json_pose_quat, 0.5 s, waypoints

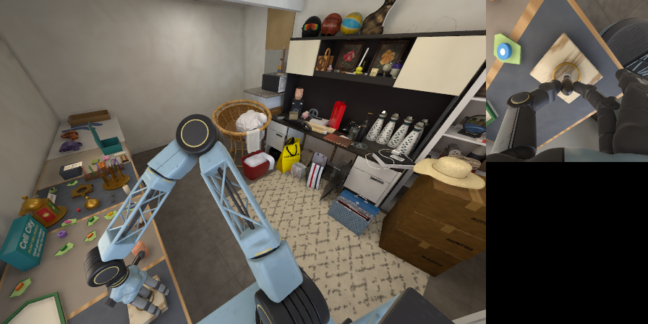R 400 404 101, 0 -1 -100, -65 -76 1, 18, tips 0 -21 176, 30 96 176, 0 20 178, -30 96 176. Base. Camera 16 160 894, 71 -41 -58, -50 -87 0
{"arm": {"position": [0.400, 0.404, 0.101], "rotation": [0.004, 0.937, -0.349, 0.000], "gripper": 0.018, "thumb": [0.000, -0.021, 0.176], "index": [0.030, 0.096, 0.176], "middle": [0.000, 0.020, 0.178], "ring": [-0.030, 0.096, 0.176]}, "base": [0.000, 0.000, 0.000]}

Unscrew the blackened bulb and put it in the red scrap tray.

{"arm": {"position": [0.401, 0.404, 0.101], "rotation": [0.003, 0.967, -0.254, -0.002], "gripper": 0.004, "thumb": [0.000, -0.007, 0.170], "index": [0.030, 0.096, 0.175], "middle": [0.000, -0.003, 0.168], "ring": [-0.030, 0.095, 0.176]}, "base": [0.000, 0.000, 0.001]}
